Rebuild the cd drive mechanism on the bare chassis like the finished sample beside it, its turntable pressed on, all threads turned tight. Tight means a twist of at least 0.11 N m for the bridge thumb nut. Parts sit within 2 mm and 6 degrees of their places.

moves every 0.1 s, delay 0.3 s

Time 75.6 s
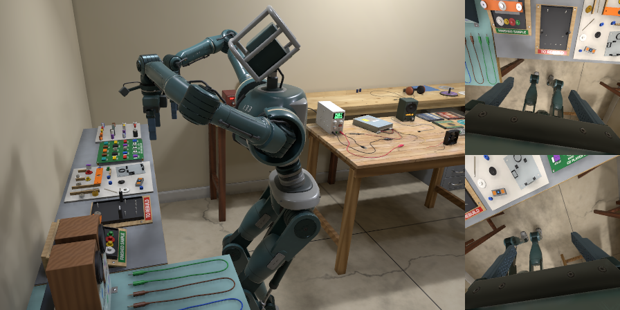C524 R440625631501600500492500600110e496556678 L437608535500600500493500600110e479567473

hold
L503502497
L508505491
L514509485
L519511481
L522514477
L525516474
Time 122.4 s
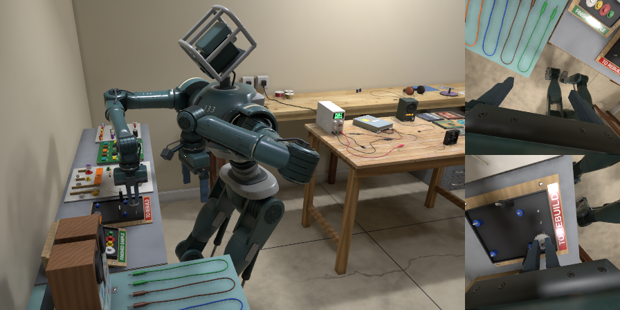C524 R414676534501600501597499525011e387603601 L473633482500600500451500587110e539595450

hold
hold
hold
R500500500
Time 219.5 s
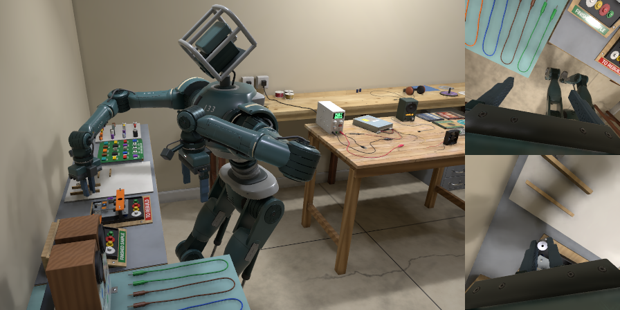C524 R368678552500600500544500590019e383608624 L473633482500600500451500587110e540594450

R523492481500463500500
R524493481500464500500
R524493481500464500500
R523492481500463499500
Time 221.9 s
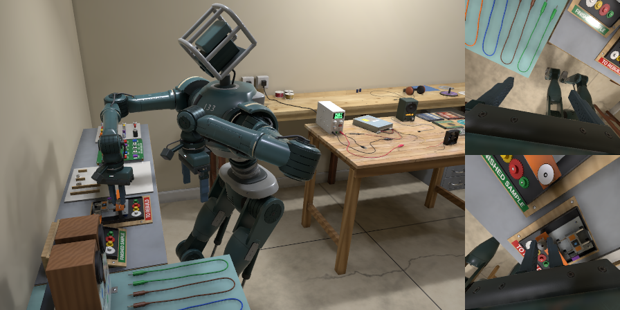C524 R404669523501600501401501510019e388605596 L473633482500600500451500587110e540594450

R500504500
R500505500
R500504500
R500504500
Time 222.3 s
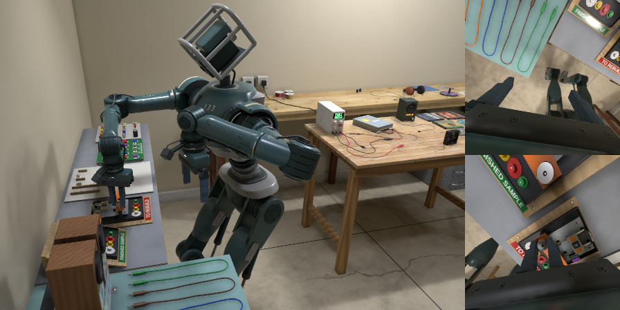C524 R404671523501600501401501510019e388606596 L473633482500600500451500587110e540594450

R500503500
R500502500
hold
hold
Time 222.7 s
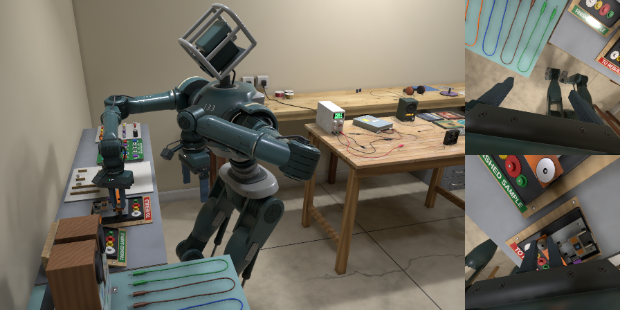C524 R404673523501600501401501510019e389607596 L473633482500600500451500587110e540594450

R500501500500523500500
R500501500500546500500
R500501500500555501500
R500501500501555501500
R500501500500555500500
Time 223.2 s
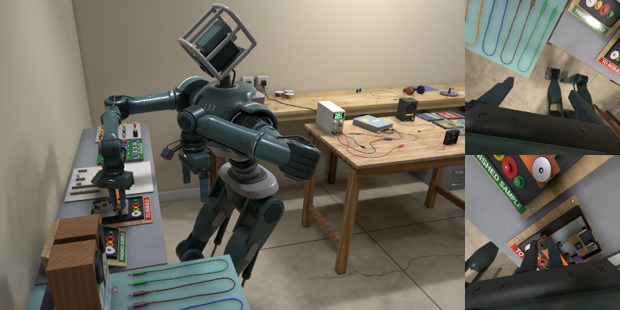C524 R404673523502600501403501523019e389607596 L473633482500600500451500587110e540594450

R500501500500556500500
R500501500500556500500
R500501500500555500500
R500501500500555500500
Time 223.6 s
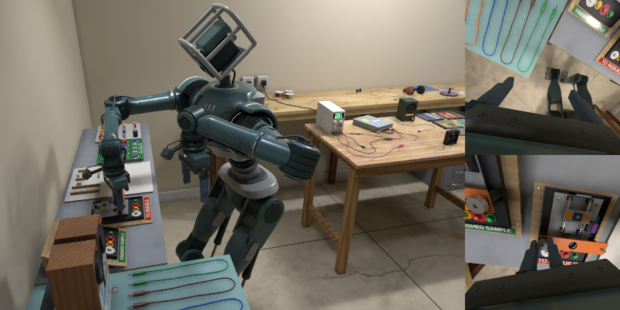C524 R404673523501600501451500587019e389608596 L473633482500600500451500587110e540594450

R500501500500556500500e500496499
R500501500501556501500
R500501500501555501500
R500501500500555500500
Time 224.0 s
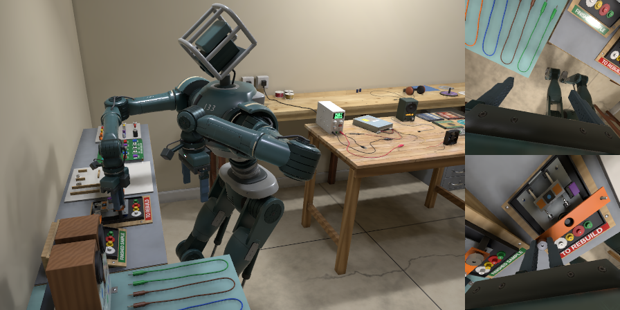C524 R404673523502600501532499595019e388608596 L473633482500600500451500587110e540594450

R500501500500556500500
R500501500500556500500
R500501500500555501500
R500501500500555501500
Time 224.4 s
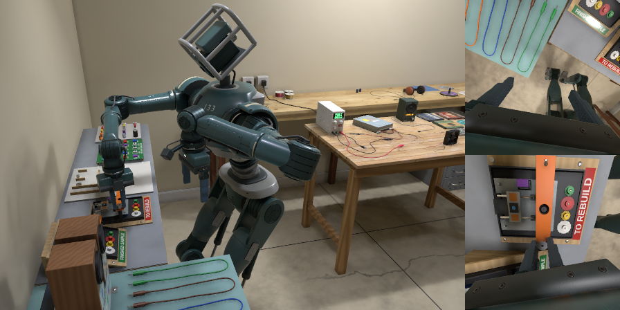C524 R404673523501600501592498540019e389607595 L473633482500600500451500587110e540594450

R500500500500556500500
R500500500500556500500
R500500500500555500500
R500500500501555500500
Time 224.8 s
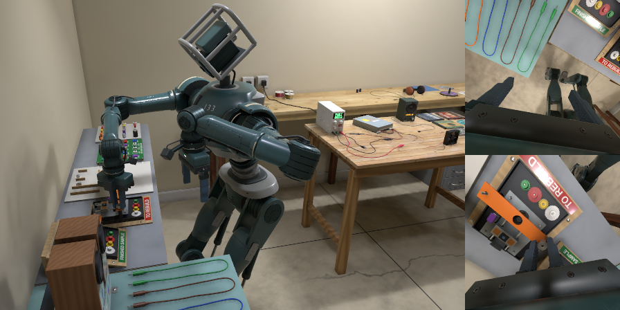C524 R404673523501600501591499459019e389608596 L473633482500600500451500587110e540594450

R500500500501556500500
R500500500501556501500
R500500500500555501500
R500500500500555501500
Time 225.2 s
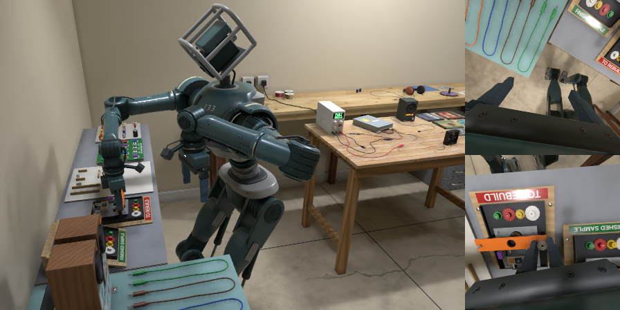C524 R404673523502600501530500405019e388608596 L473633482500600500451500587110e540594450

R500500500500552500500e500499500
R500500500500532500500
R500500500500512500510
R500500500500502500506
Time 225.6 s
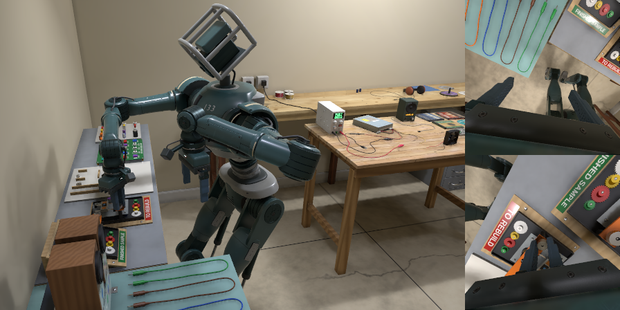C524 R404673523501600501450501414019e389609596 L473633482500600500451500587110e540594450

hold
hold
R500500500500496500500
R500500500500478500500
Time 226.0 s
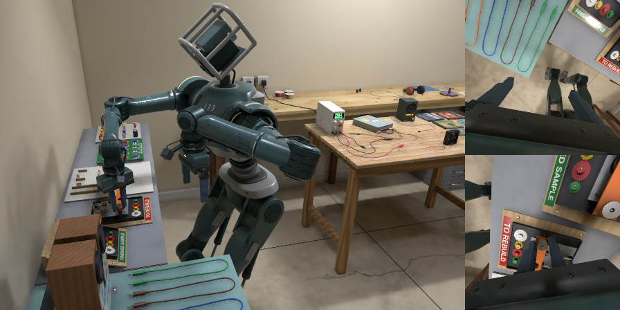C524 R404673523501600501427501432025e389609596 L473633482500600500451500587110e540594450

R500500500500458500500
R500500500500448500500
R500500500500446499500
R500500500500446499500
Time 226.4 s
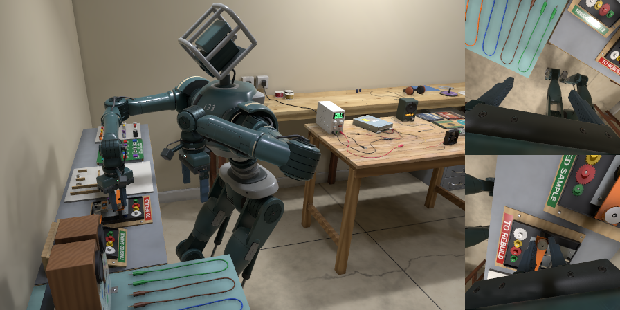C524 R404673523501600501437501422025e389609596 L473633482500600500451500587110e540594450

R500500500500446500500
R500500500500446500500
R500500500500446500500
R500500500499446499500
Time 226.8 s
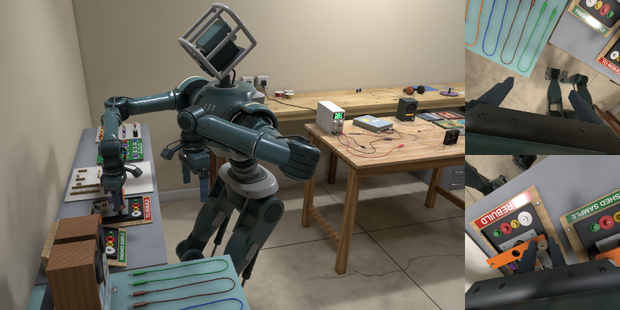C524 R404673523502600501512501401025e389608596 L473633482500600500451500587110e540594450

R500500500499446499500
R500500500500446500500
R500500500500446500500
R500499500500446500500
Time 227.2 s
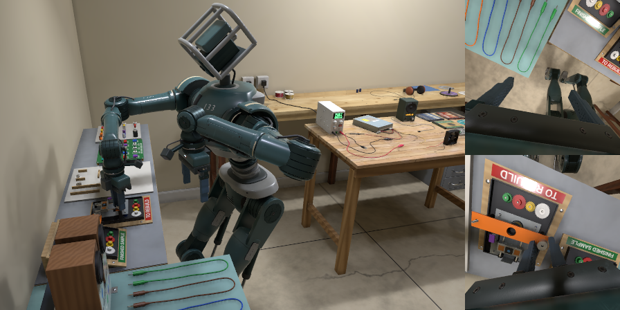C524 R404673523501600501580499440025e389608596 L473633482500600500451500587110e540594450

R500499500500446500500
R500500500500446499500
R500500500500446499500
R500500500500447500500
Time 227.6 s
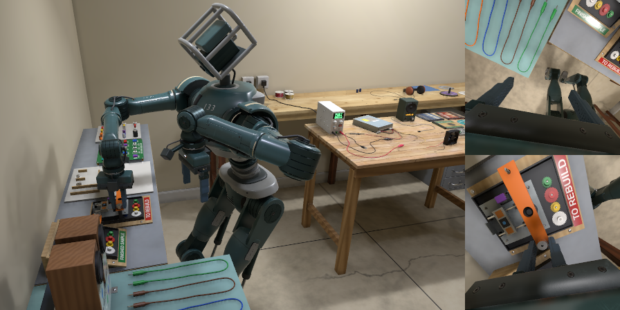C524 R404673523501600501598499517025e389608596 L473633482500600500451500587110e540594450

R500500500500447500500
R500500500500446499500
R500500500500446499500
R500500500499446500500
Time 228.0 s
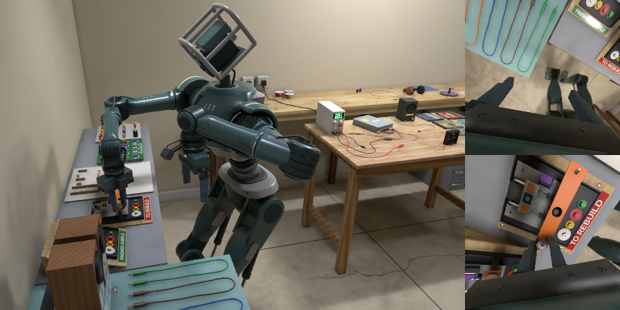C524 R404673523501600501555499583025e389608595 L473633482500600500451500587110e540594450

R500500500499446500500
R500500501500446500500
R500500500500446500500
R500500500500446499500
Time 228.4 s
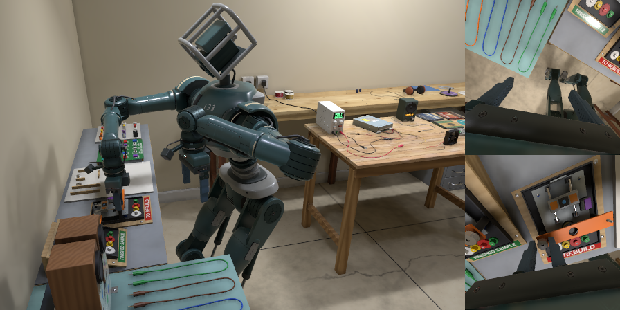C524 R404673523501600501477500597025e389608596 L473633482500600500451500587110e540594450

R500500500500450499500
R500500500500469500500
R500500500500489501500
hold
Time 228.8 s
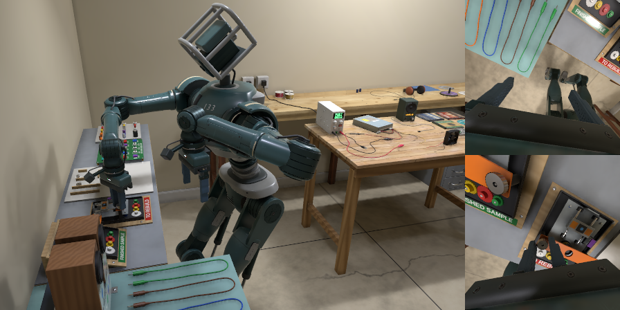C524 R404673523502600500414501550025e388608596 L473633482500600500451500587110e540594450

hold
R500500500500500500490
hold
hold
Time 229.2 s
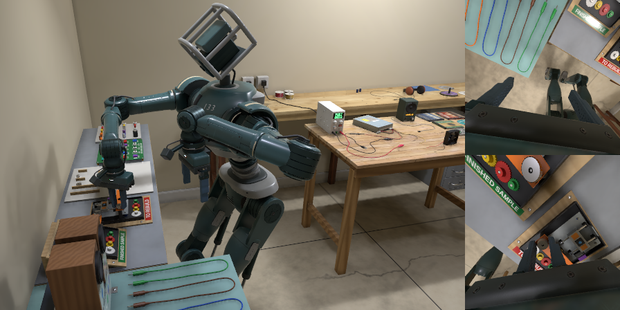C524 R404673523501600501403501525025e388608596 L473633482500600500451500587110e540594450

hold
hold
R500500500500500499495
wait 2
R500500500500523500500
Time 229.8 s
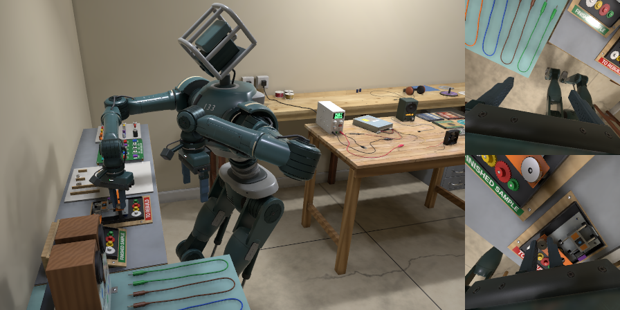C524 R404673523501600501403501525019e388608596 L473633482500600500451500587110e540594450

R500500500500546500500
R500500500501555500500e500497500
R500500500501556501500
R500500500500555501500
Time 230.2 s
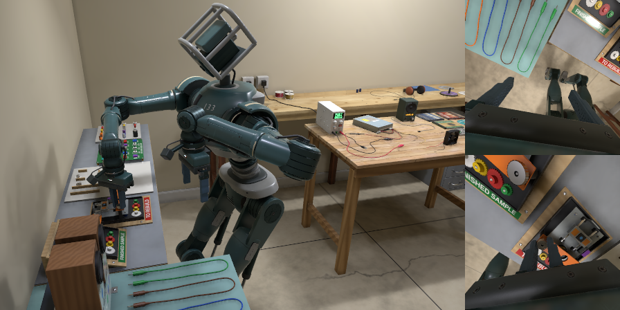C524 R404673523502600500412501547019e388608596 L473633482500600500451500587110e540594450

R500500500500555501500
R500500500500556500500
R500500500500556500500
R500500500500555500500
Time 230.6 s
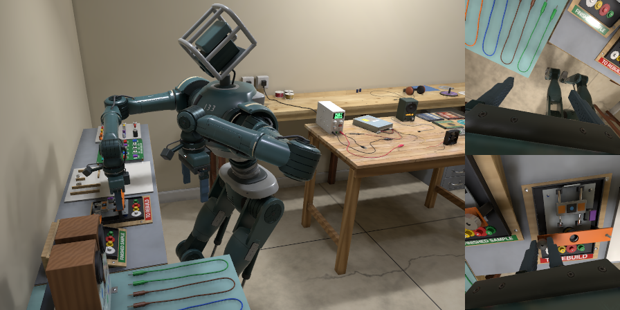C524 R404673523501600501475500597019e389607596 L473633482500600500451500587110e540594450

R500500500500555500500
R500500500500556500500
R500500500501556501500
R500500501501555501500e500496500
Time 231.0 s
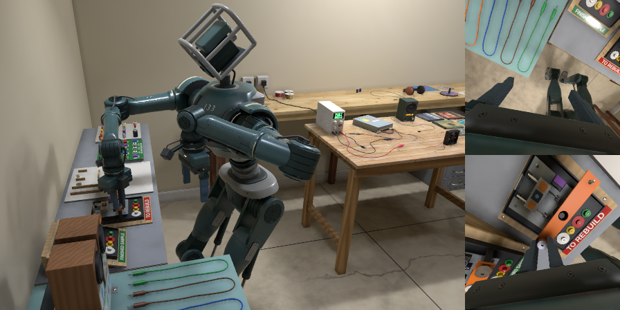C524 R404673523502600501555499584019e389608596 L473633482500600500451500587110e540594450

R500500501500555500500
R500500500500556500500
R500500500500556500500
R500500500500555501500
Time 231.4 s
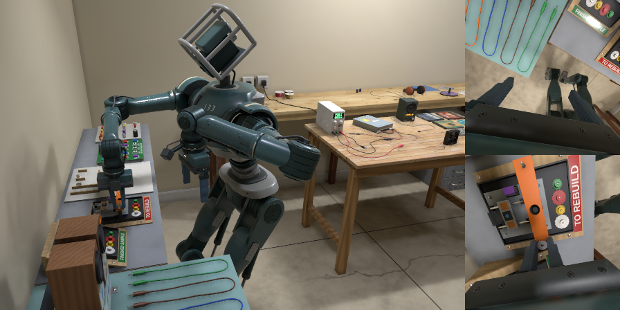C524 R404673523501600501599499515019e389608595 L473633482500600500451500587110e540594450

R500500500500555501500
R500500500500556500500
R500500500501556500500
R500500500501555500500
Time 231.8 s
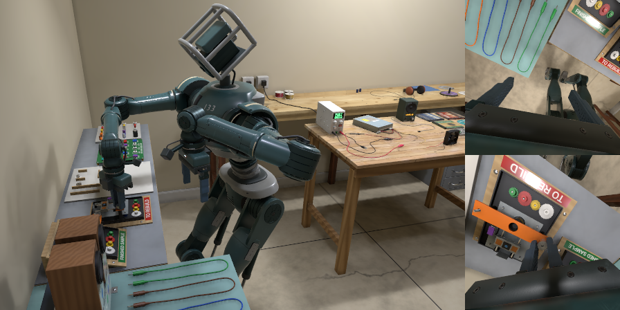C524 R404673523501600501578499437018e388608596 L473633482500600500451500587110e540594450

R500499500500555501500
R500499500500556501500
R500499500501556500500e500496500
R500499500501555500500
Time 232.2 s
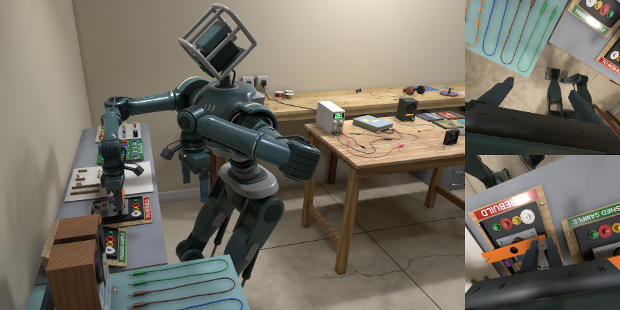C524 R404673523502600501506501400018e389608596 L473633482500600500451500587110e540594450

R500499500500551500500
R500499501500532500500
R500499501500512500510
R500499501500502500507
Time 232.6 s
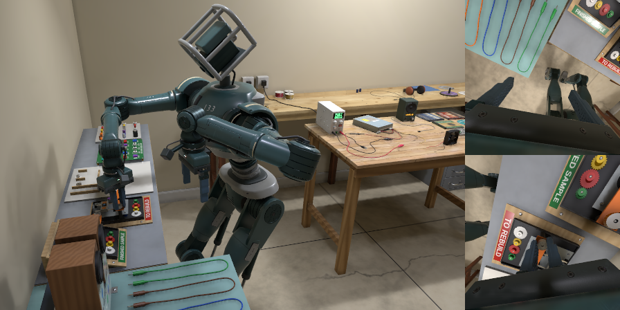C524 R404673523501600501430502428018e389608596 L473633482500600500451500587110e540594450

R500500500
hold
R500501500501496500500
R500500500500477500500
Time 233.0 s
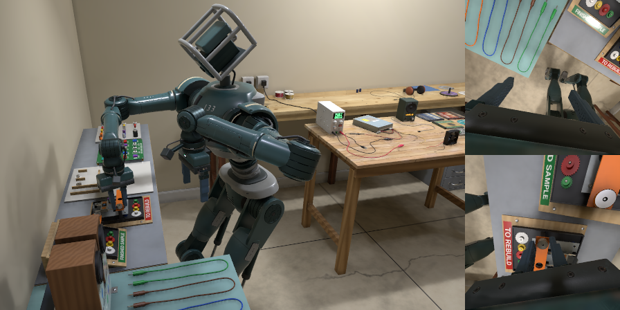C524 R404673523502600500418501443025e388608596 L473633482500600500451500587110e540594450

R500500500500456500500
R500500500500447500500
R500500500500445500500
R500500500500444500500
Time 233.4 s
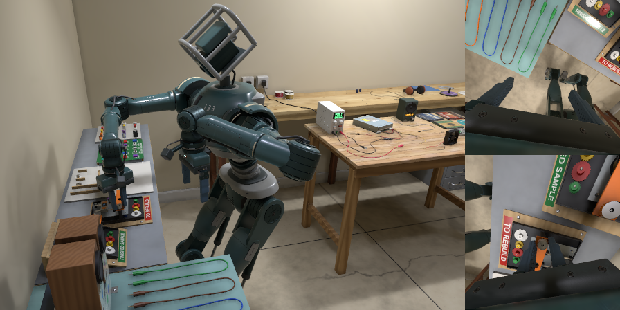C524 R404673523502600501433501425025e388608596 L473633482500600500451500587110e540594450

R500500500500444499500
R500500500500445499500
R500500500499445500500
R500500500499444500500
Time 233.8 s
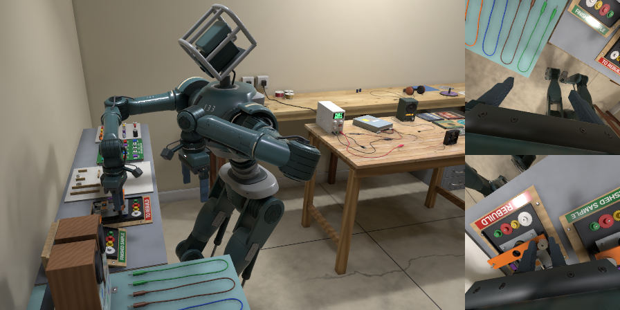C524 R404673523501600501510501401025e389608595 L473633482500600500451500587110e540594450

R500500500500444500500
R500500500500445499500
R500500500500445499500
R500500500500445500500
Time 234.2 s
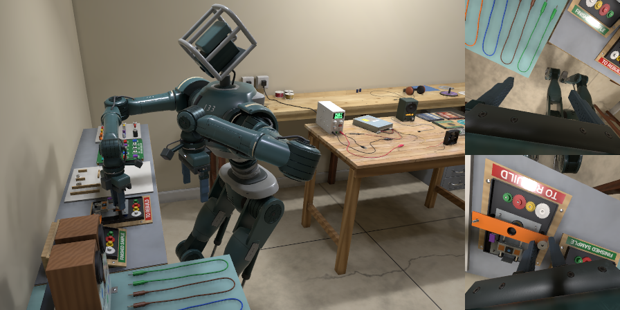C524 R404673523501600501581499441025e388608596 L473633482500600500451500587110e540594450

R500500500500445500500
R500500500500444500500
R500500500500444499500
R500500500500445499500
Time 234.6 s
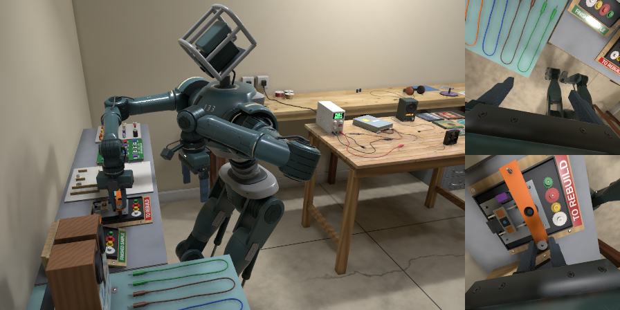C524 R404673523501600501598499520025e389608596 L473633482500600500451500587110e540594450

R500500500499445499500
R500500500499445500500
R500500500500445500500
R500500500500444500500
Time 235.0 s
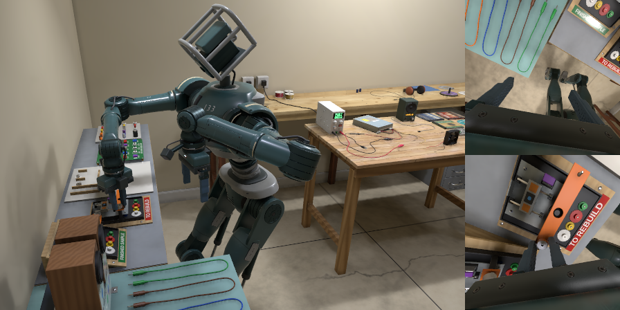C524 R404673523501600501551498586025e389608595 L473633482500600500451500587110e540594450

R500500500500444500500
R500500500500445500500e500495500
R500500500500445499500
R500500500500444499500
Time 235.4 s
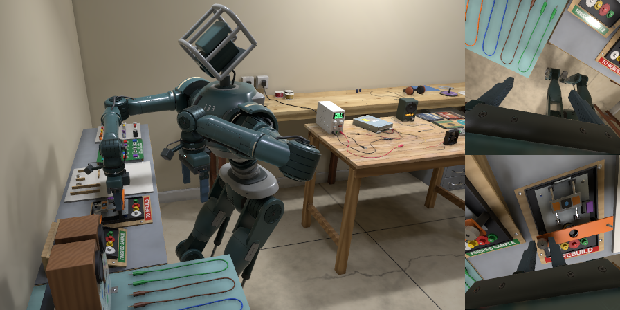C524 R404673523501600501470500595025e388608596 L473633482500600500451500587110e540594450

R500500500500448500500
R500500500500468500500
R500500500500489500500
hold
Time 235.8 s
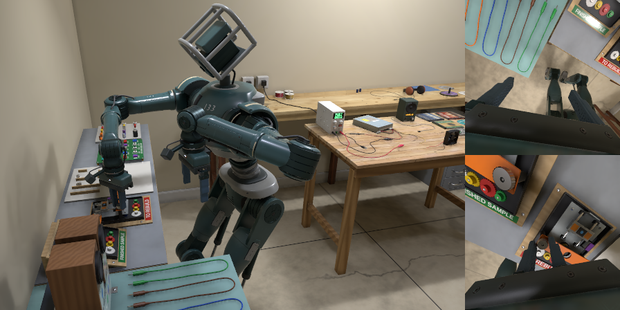C524 R404673523502600501410501543025e388607596 L473633482500600500451500587110e540594450

hold
R500500500500500500490
hold
hold
hold
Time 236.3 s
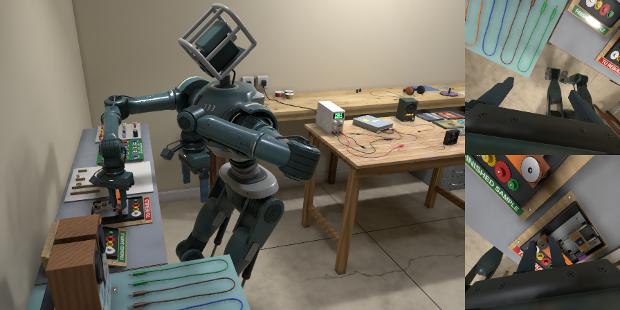C524 R404673523501600501403501525025e389607596 L473633482500600500451500587110e540594450

hold
R500500500500500500496
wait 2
R500500500500523500500
R500500500500547500500
R500500500500555500500
R500500500500555500500
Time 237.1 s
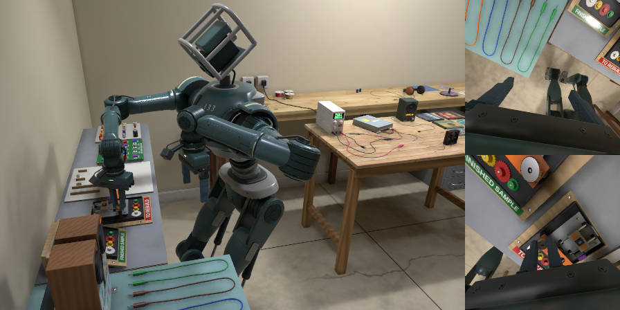C524 R404673523501600501403501525018e388607596 L473633482500600500451500587110e540594450

R500500500501555501500
R500500500501555501500
R500500500500556500500
R500500500500556500500
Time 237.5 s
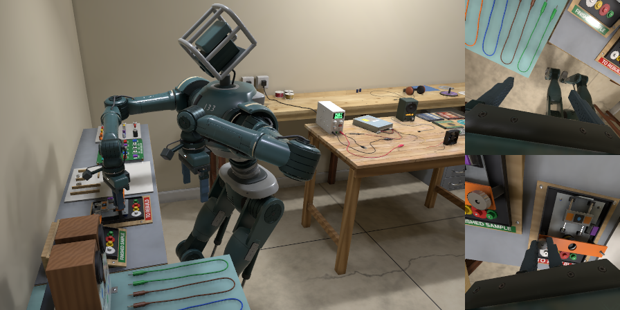C524 R404673523502600500447501585018e388608596 L473633482500600500451500587110e540594450

R500500500500555501500
R500500500500555501500e500498500
R500500500500556500500
R500500501500556500500
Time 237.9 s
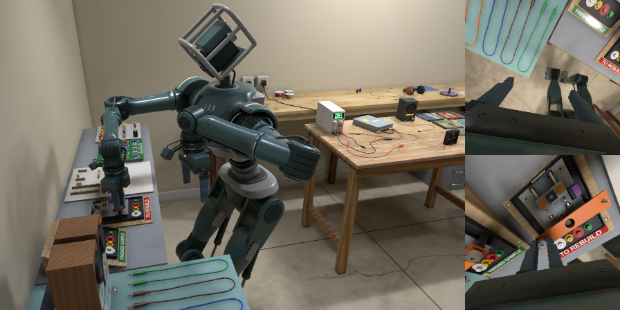C524 R404673523502600501527499596018e388608596 L473633482500600500451500587110e540594450

R500500501501555500500
R500500501501555500500
R500500501500556500500e500498499
R500500501500556500500
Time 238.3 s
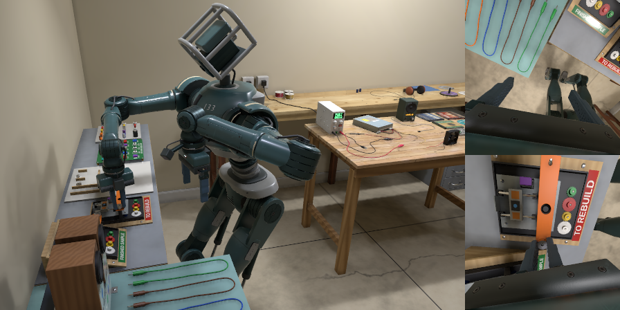C524 R404673523501600500589499545018e388608596 L473633482500600500451500587110e540594450

R500500501501555501500
R500499501501555500500
R500499501501555500500
R501499501501556500500
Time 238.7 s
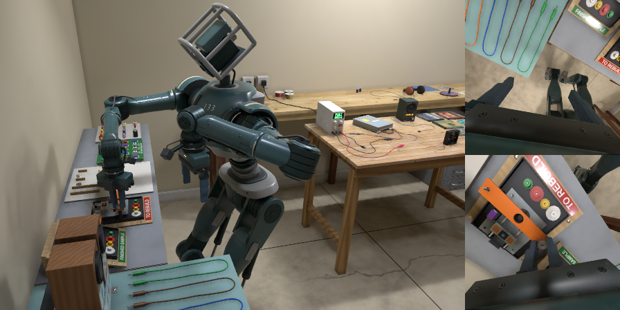C524 R404673523502600500593499464018e388608596 L473633482500600500451500587110e540594450

R501499500500556501500
R501499500500555501500
R501499500501555500500e500497500
R501499500501555500500
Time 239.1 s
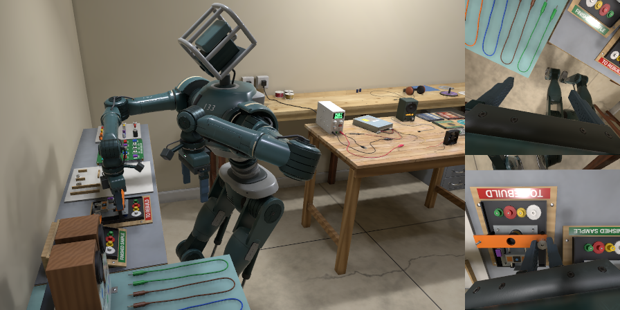C524 R404673523502600501536500407018e388608596 L473633482500600500451500587110e540594450

R501499500500556500500
R501499500500552500500
R501499500500532500500
R500499500500511500510
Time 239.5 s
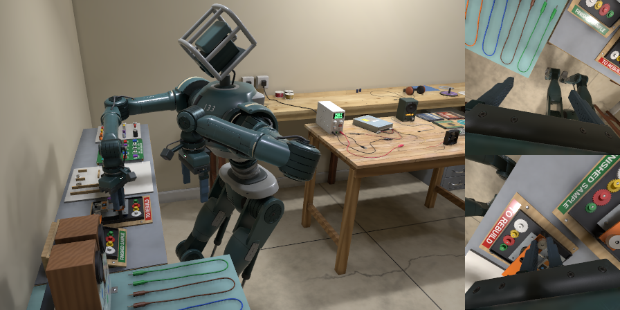C524 R404673523501600501455501411018e389608596 L473633482500600500451500587110e540594450

R500499500500502500507
hold
R500500500
R500501500500496500500
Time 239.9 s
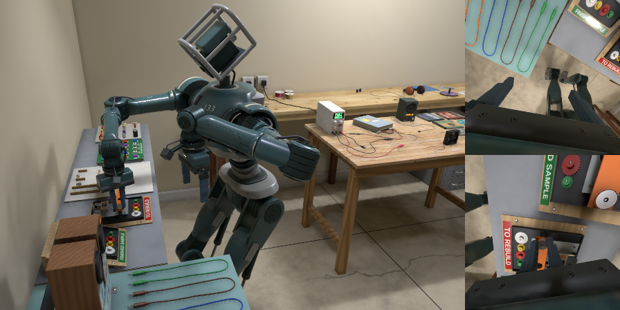C524 R404673523501600501418501443018e388608596 L473633482500600500451500587110e540594450

R500501500500477500500
R500500500500458500500
R500500500500449500500
R500500500500447499500
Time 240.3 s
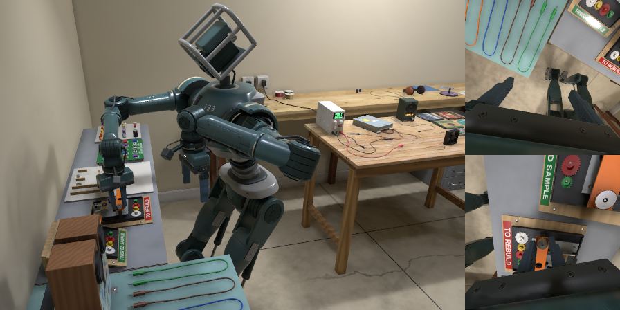C524 R404673523501600501419501442025e388608596 L473633482500600500451500587110e540594450

R500500500500447499500
R500500500500447500500
R500500500500446500500
R500500500500446500500
